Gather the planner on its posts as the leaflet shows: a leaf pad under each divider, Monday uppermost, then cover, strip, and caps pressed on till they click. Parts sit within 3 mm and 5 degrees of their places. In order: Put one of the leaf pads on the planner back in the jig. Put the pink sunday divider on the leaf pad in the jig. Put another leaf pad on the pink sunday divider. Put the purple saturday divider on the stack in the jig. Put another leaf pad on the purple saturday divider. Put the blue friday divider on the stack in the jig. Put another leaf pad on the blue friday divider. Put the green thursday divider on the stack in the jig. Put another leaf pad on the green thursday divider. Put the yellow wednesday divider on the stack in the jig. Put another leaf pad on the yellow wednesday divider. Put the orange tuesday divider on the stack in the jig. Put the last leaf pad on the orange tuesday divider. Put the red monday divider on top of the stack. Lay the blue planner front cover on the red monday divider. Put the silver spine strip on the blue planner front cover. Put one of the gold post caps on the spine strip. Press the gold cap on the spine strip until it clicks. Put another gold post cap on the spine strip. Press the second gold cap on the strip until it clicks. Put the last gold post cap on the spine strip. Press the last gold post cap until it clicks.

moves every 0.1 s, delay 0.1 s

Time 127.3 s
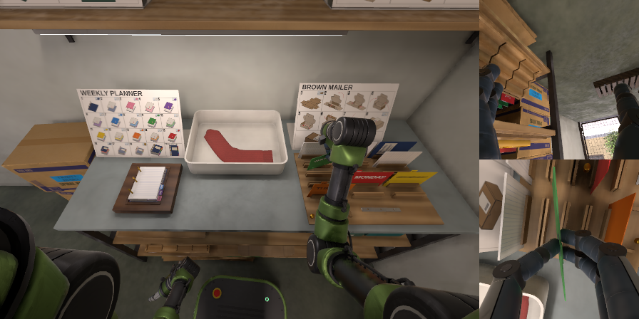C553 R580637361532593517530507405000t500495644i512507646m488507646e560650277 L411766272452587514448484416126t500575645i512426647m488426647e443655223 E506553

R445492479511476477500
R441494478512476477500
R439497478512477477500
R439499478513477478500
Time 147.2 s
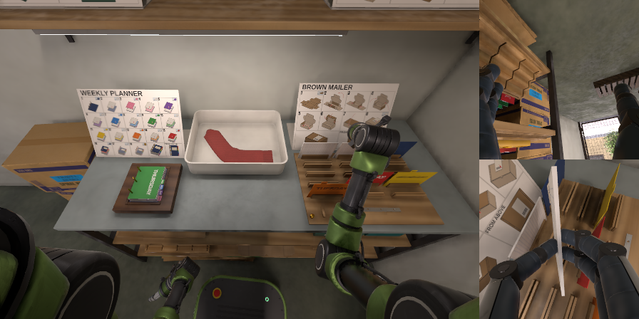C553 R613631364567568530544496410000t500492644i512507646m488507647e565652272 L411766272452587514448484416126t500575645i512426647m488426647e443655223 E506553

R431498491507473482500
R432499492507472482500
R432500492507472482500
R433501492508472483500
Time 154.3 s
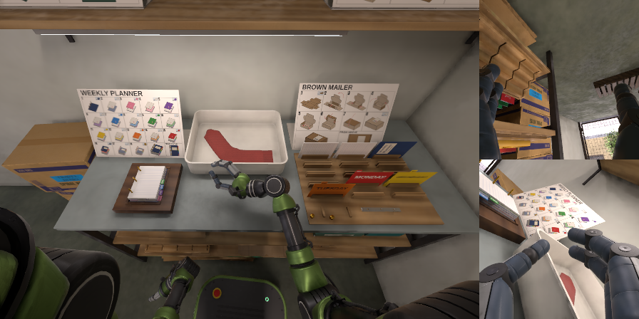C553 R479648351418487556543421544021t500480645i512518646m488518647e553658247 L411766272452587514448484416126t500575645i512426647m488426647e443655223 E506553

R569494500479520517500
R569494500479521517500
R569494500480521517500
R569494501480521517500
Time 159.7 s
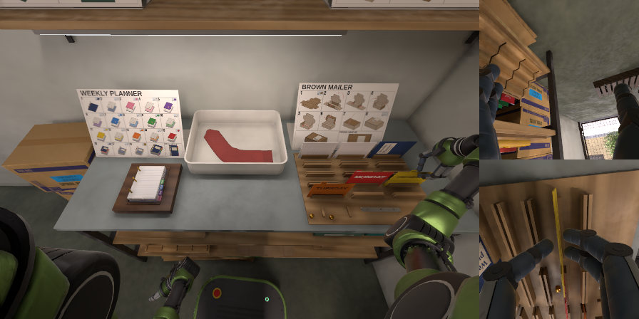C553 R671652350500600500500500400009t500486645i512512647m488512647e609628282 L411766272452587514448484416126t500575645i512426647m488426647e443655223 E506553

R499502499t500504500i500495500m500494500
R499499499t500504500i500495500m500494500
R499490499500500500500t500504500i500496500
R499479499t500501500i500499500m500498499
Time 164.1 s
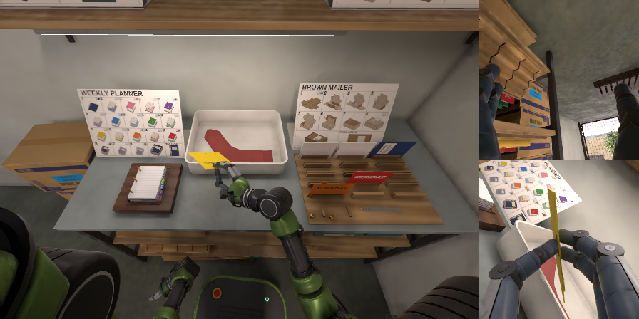C553 R478636344436497577545417534000t500492644i512505646m488505646e557659235 L411766272452587514448484416126t500575645i512426647m488426647e443655223 E506553

R432509496512477486500
R432509498513477487500
R432510500513476487500
R432511502514476487500
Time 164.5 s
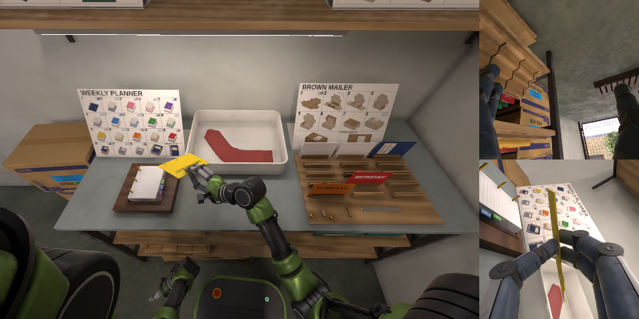C553 R454639342418498558523407530000t500492644i512505646m488505646e549658248 L411766272452587514448484416126t500575645i512426647m488426647e444655223 E506553

R433513504514475487500
R435514506515474488500
R442515506515474490500
R451516506514475492500
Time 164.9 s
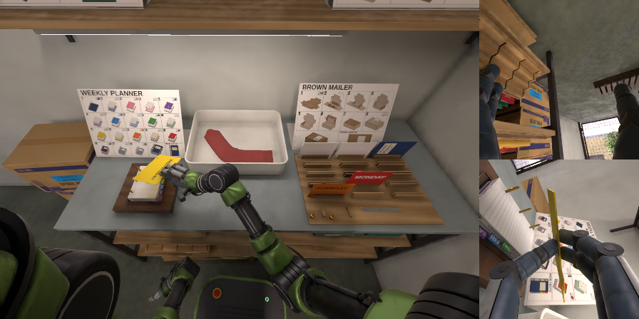C553 R431644344405504532502401517000t500492644i512505646m488505646e536653262 L412766272452587514448484416126t500575645i512426647m488426647e444655223 E506553

R466517505513478494500
R479515504511482496500
R490510502507488498500
hold
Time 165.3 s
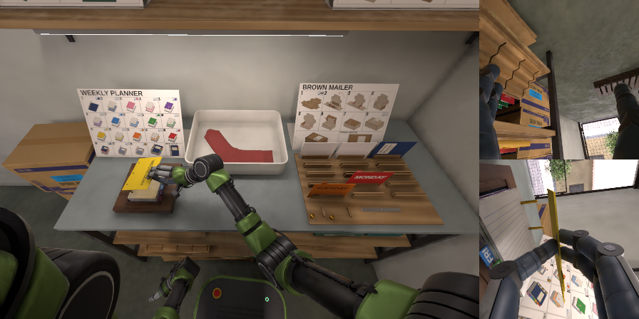C553 R420650345401507508493400501000t500492644i512505646m488505646e527647274 L412766272452587514448484416126t500575645i512426647m488426647e444655223 E506553

R500501500
hold
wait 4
R502500499
hold
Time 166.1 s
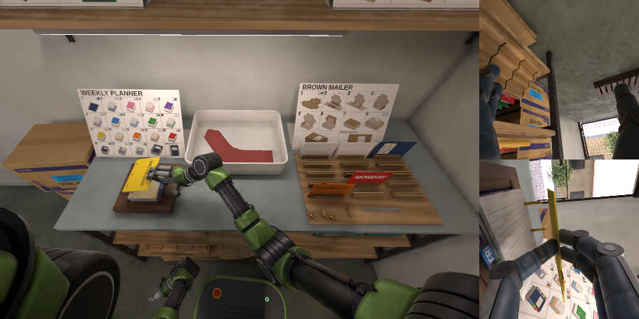C553 R419651345400508505492400500000t500492644i512505646m488505646e526645276 L412766272452587514448484416126t500575645i512426647m488426647e444655223 E506553

hold
hold
R502504499501498501500
R502509498502496502500
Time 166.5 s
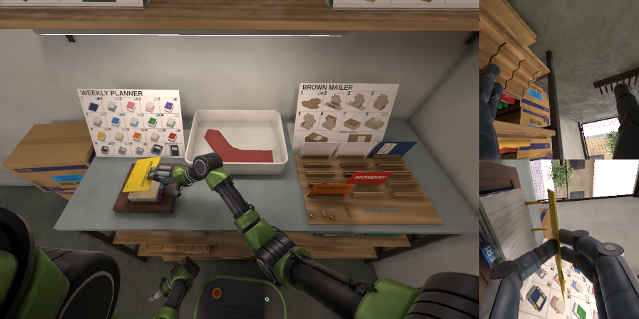C553 R419651345400508505492400500000t500492644i512505646m488505646e526645275 L412766272452587514448484416126t500575645i512426647m488426647e444655223 E506553

R502512498
R501511498
R501512499
R500512499500500498500
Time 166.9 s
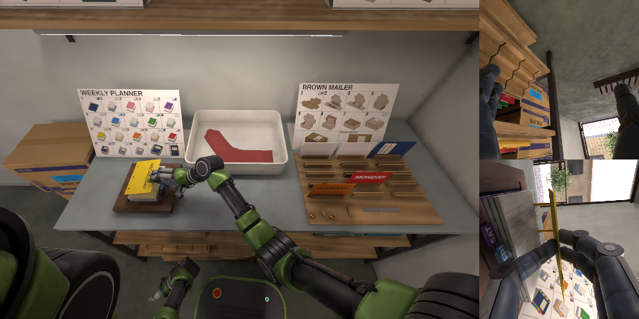C553 R420655345400506502494400498000t500492644i512505646m488505646e526646276 L412766272452587514448484416126t500575645i512426647m488426647e444655223 E506553

R500510499500500494500
R499505499500500491500
hold
R500500499500500496500
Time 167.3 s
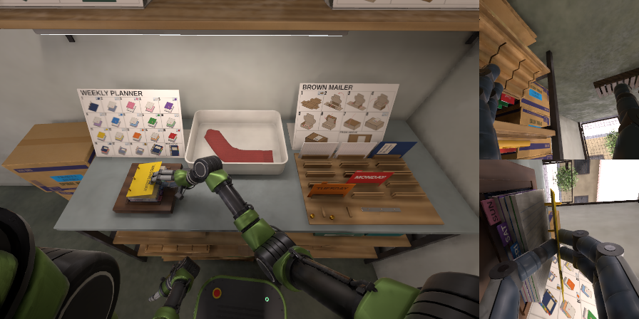C553 R419658345401512502488401498000t500492644i512505646m488505646e526645276 L412766272452587514448484416126t500575645i512426647m488426647e444655223 E506553

hold
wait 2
R503497499t500510496i500490496m500490496
R505495499t500501500i500499500m500499500
R513493499t500499500i500501500m500501500
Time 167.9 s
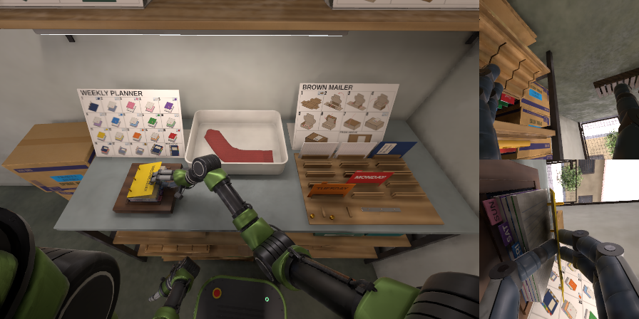C553 R419658345401514502486401498000t500492644i512505646m488505646e525645276 L412766272452587514448484416126t500575645i512426647m488426647e444655223 E506553

R522492499499501501500t500498499i500502499m500502499
R531489500495507506500t500497499i500503499m500504499
R536489500491513512500t500492500i500510500m500511500
R541489502487519517500t500492501i500511501m500511501
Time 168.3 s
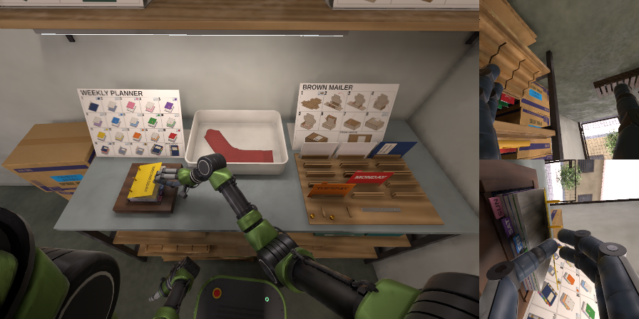C553 R425656345401513504487401500001t500489644i512507646m488507646e529647274 L412766272452587514448484416126t500575645i512426647m488426647e444655223 E506553

R545491504485521520500
R548493507483522521500m500504500
R549495509483523521500
R550497510483523521500t500499501
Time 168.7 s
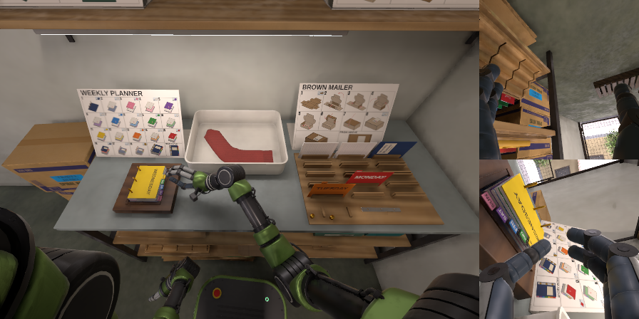C553 R439652347403495525509402517019t500482645i512518647m488518647e539654264 L412766272452587514448484416126t500575645i512426647m488426647e444655223 E506553

R551497510484523521500
R551497510484523521500t500499500
R550497510484523521500
R550497511484523521500
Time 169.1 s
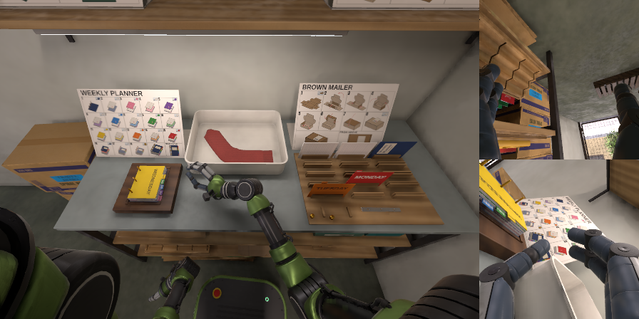C553 R456651351417481552538412529020t500481646i512518647m488518647e548657251 L411766272452587514448484416126t500575645i512426647m488426647e444655223 E506553

R549496511484523521500
R550496511484524521500
R550496511484524521500
R550496511484523521500
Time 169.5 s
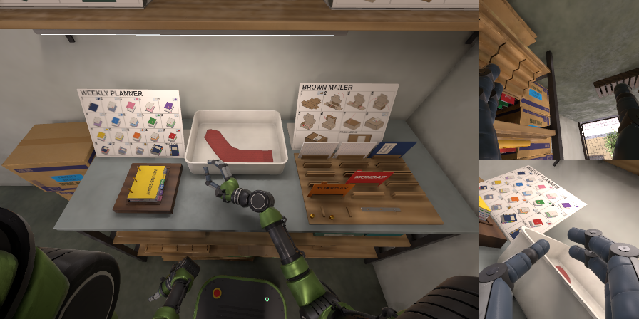C553 R473650356439476576565430530021t500480645i512518647m488518647e554659241 L411766272452587514448484416126t500575645i512426647m488426647e444655223 E506553

R550496512484523521500
R550496513483523521500
R549495512483523521500
R549495513484524521500
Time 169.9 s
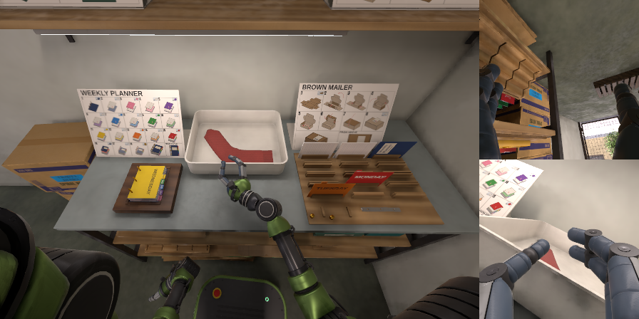C553 R491649361467481593586454521021t500480645i512518647m488518647e557659233 L411766272452587514448484416126t500575645i512426647m488426647e443655223 E506553

R549495513484524521500
R549495513484524521500
R549496513484523521500
R548496513483523521500
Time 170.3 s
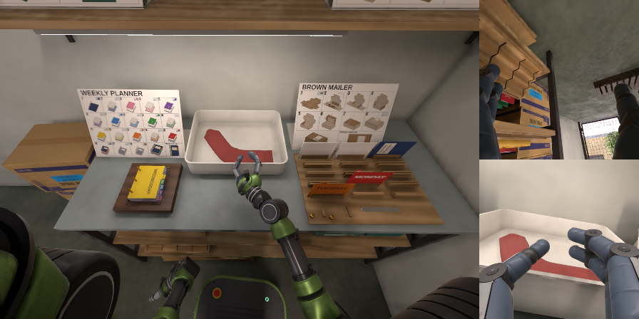C553 R508648366497496600598479502021t500480645i512518647m488518647e558658231 L411766272452587514448484416126t500575645i512426647m488426647e443655223 E506553

R548496514483523521500
R549496514483524521500
R549496514483524521500
R550496514483524521500
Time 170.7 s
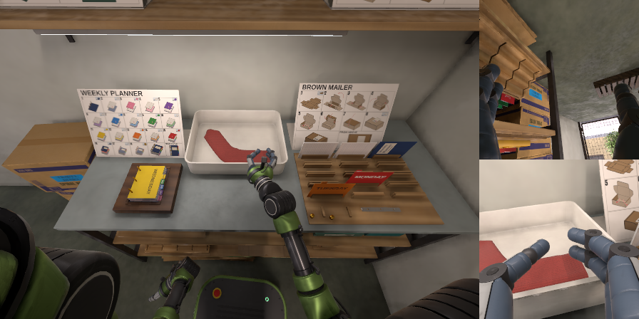C553 R524647370521517596598501479021t500480645i512518647m488518647e557659234 L411766272452587514448484416126t500575645i512426647m488426647e443655223 E506553

R550495514483524521500
R551494515483524521500
R552493515483524521500
R553492515483524521500
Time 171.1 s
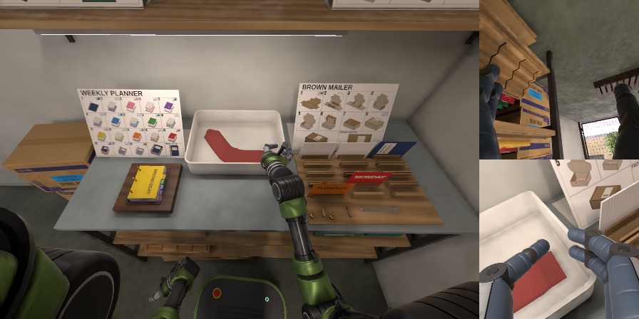C553 R542646375538542582586517452021t500480645i512518647m488518647e554658243 L411766272452587514448484416126t500575645i512426647m488426647e443655223 E506553

R553492515483523520500
R553492516483523520500
R552492516483523520500
R551492515483524521500
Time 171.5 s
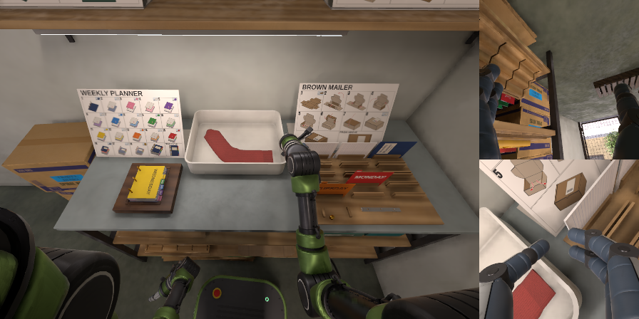C553 R560645380544566560565523427021t500480645i512518647m488518647e553656260 L411766272452587514448484416126t500575645i512426647m488426647e443655223 E506553

R549493514483523520500
R545495513483523520500
R541497512483523520500
R534500510483523520500
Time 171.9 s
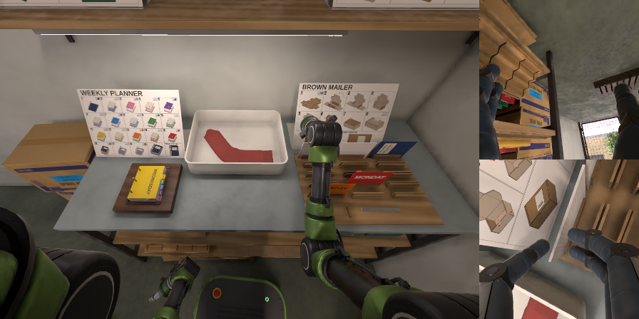C553 R576643385538586534538519409021t500480645i512518647m488518647e558649279 L411766272452587514448484416126t500575645i512426647m488426647e443655223 E506553

R528503508484522520500
R519506506486520518500
R512507503488517515500
R506506501492511509500
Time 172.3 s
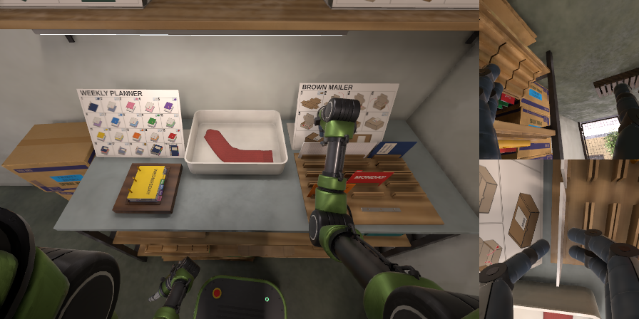C553 R586645387522597508510506401021t500480645i512518647m488518647e564639294 L411766272452587514448484416126t500575645i512426647m488426647e443655223 E506553

hold
hold
R500499499
hold
